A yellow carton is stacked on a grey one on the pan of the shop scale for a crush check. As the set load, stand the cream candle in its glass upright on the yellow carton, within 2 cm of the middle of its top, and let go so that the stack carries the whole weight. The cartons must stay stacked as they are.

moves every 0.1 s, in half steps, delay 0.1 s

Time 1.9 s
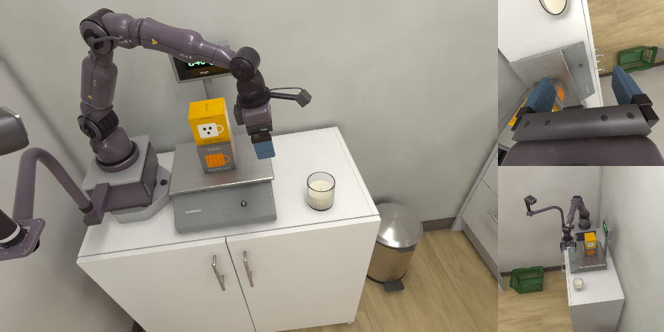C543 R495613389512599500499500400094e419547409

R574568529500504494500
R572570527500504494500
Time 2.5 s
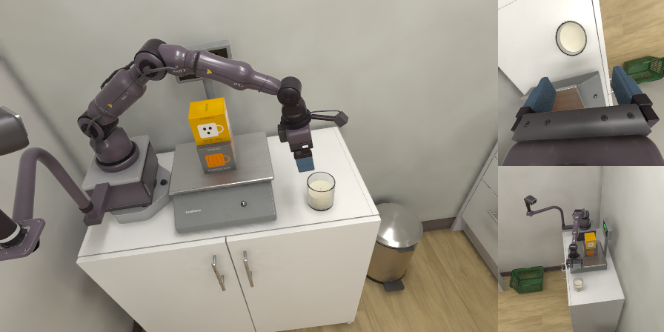C543 R518636398517599499496500400094e439567411

R552580520500504494500
R542576514500504496500
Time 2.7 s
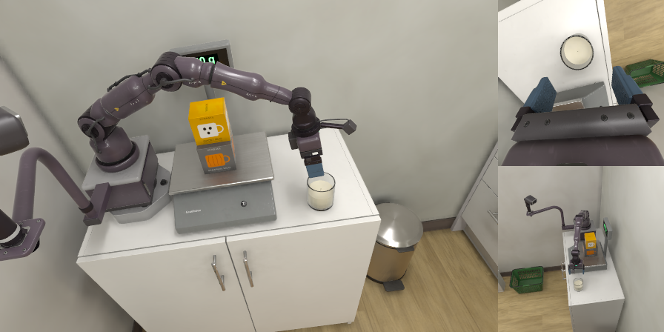C543 R524645401519598499494500400094e444575412

R528566508500502496500
R514552504500502496500
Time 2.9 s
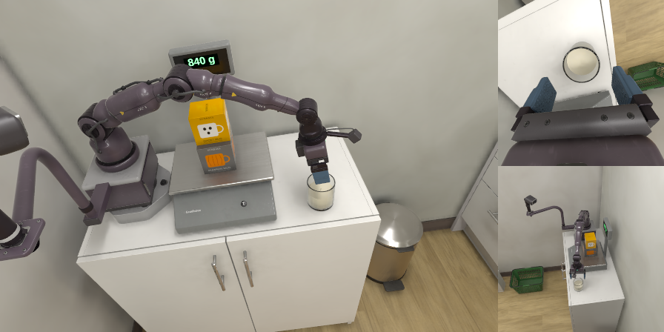C543 R527653402520598499493500400094e447582413

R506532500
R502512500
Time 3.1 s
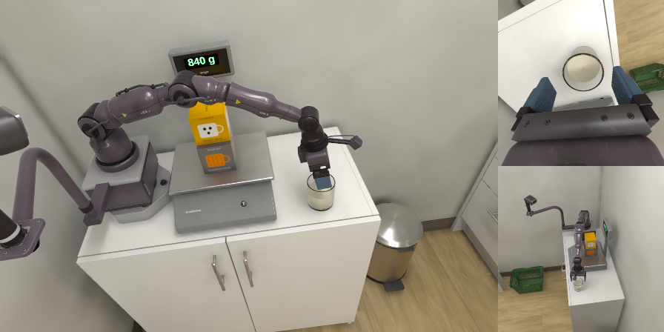C543 R528657402521598499492500400094e447585413

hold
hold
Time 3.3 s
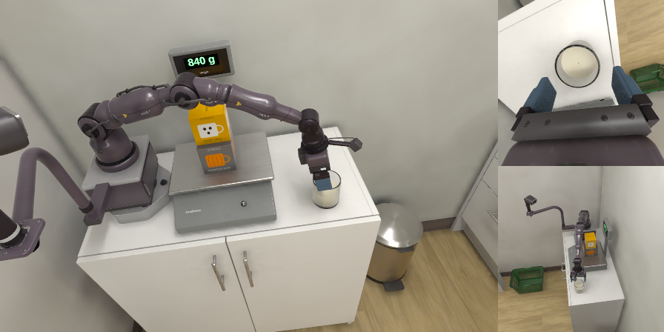C543 R528657402521598499492500400094e448585413

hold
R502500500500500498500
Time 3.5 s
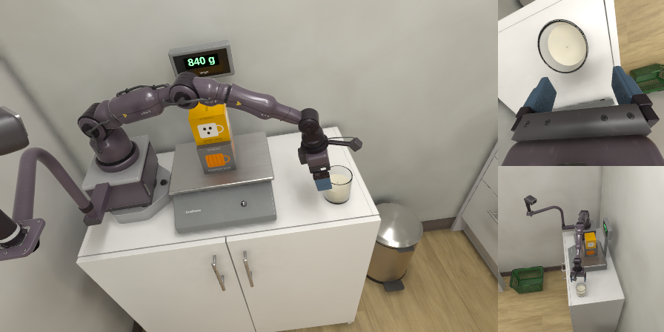C543 R528657402521598499492500400094e447585413

R518498506498496490500
R538496512498494480500
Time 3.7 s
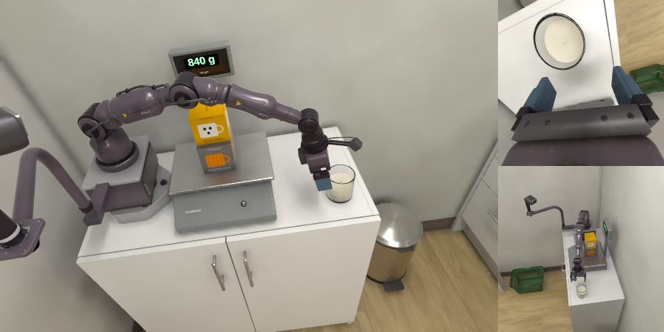C543 R530657402524597498493500400094e448585413

R550496516498492472500
R554496518500492468500
